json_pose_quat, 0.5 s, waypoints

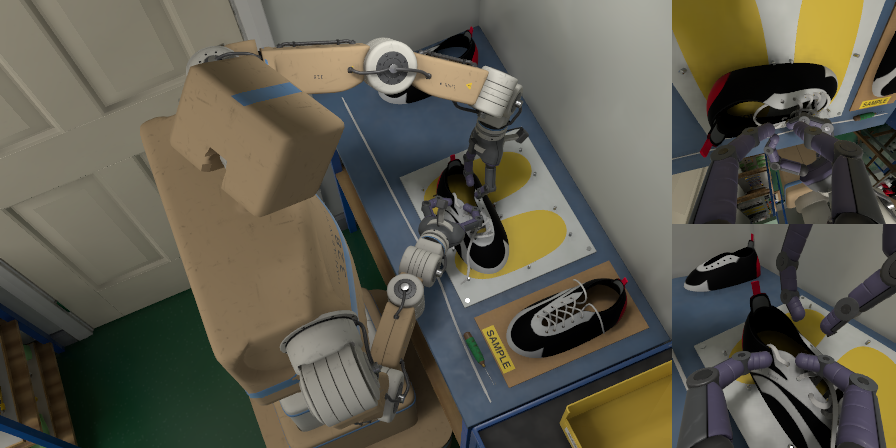R 392 101 77, 63 60 -49, 71 -70 7, 24, tips 0 -21 130, 0 20 131. L 429 103 119, -30 -24 -92, 2 -97 24, 21, tips 0 19 146, 0 -18 146. Base. Camera 51 -580 1660, 5 43 -90, 92 -37 -12
{"right": {"position": [0.392, 0.101, 0.077], "rotation": [0.168, -0.789, -0.350, -0.477], "gripper": 0.024, "thumb": [0.000, -0.021, 0.130], "index": [0.000, 0.020, 0.131]}, "left": {"position": [0.429, 0.103, 0.119], "rotation": [0.122, 0.981, -0.008, -0.152], "gripper": 0.021, "thumb": [0.000, 0.019, 0.146], "index": [0.000, -0.018, 0.146]}, "base": [0.000, 0.000, 0.000]}

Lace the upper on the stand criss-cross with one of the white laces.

{"right": {"position": [0.392, 0.102, 0.080]}, "left": {"thumb": [0.000, 0.019, 0.145], "index": [0.000, -0.019, 0.146]}}
